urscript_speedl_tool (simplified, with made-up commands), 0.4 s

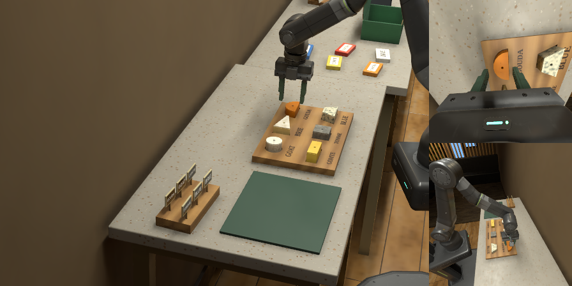R 264 919 2005, 0 100 0, 95 0 -31, 54. Base. Camera 991, 1 48 88, 100 -3 0

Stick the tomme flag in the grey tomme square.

speedl(in_tool([-0.150, -0.082, -0.104, 0.00, 0.03, 0.03]), a=5)
rq_move(200)
set_base([0.000, 0.000, 0.000])
